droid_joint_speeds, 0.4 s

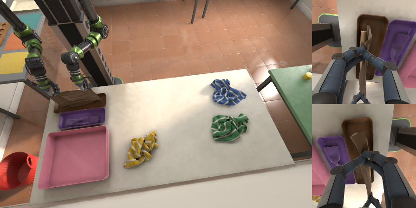R joints -25 -13 120 -17 -71 -155, 417 -98 173, 0 0 -100, -100 0 0, 0, tips 0 -5 142, 12 6 144, -12 6 144. L joints -24 -14 121 -16 -70 -155, 407 104 173, -1 0 -100, 100 1 -1, 0, tips 0 5 142, 12 -5 145, -12 -6 145. Torso joints 765. Base. Camera 1034 533 1057, -44 5 -90, 14 99 -1

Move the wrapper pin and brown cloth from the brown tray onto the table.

[-0.11, -0.19, 0.09, -0.12, 0.15, 0.16, 1.00, 0.000, 0.000, 0.000, 0.000, 0.000, 0.000, 0.000, 0.000, 0.000, -0.13, -0.20, 0.10, -0.16, 0.18, 0.18, 1.00, 0.000, 0.000, 0.000, 0.000, 0.000, 0.000, 0.000, 0.000, 0.000, 0.000, 0.000, 0.000, 0.000]
